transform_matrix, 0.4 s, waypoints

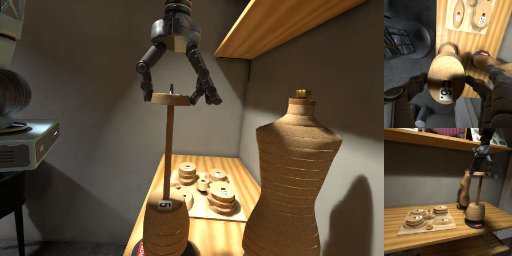R 487 -256 439, -2 -2 -100, 94 -35 -1, 83, tips 0 -57 176, 30 94 176, 0 50 178, -30 103 174. Camera 329 -734 449, 40 90 -17, 92 -40 7
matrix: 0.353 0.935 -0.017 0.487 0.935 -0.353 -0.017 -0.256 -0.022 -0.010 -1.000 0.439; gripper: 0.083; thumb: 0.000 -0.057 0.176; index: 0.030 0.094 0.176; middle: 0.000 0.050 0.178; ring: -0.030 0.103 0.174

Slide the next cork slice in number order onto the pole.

matrix: 0.332 0.937 -0.107 0.487 0.898 -0.349 -0.268 -0.253 -0.288 -0.007 -0.958 0.402; gripper: 0.068; thumb: 0.000 -0.034 0.173; index: 0.030 0.095 0.176; middle: 0.000 0.016 0.171; ring: -0.030 0.108 0.170
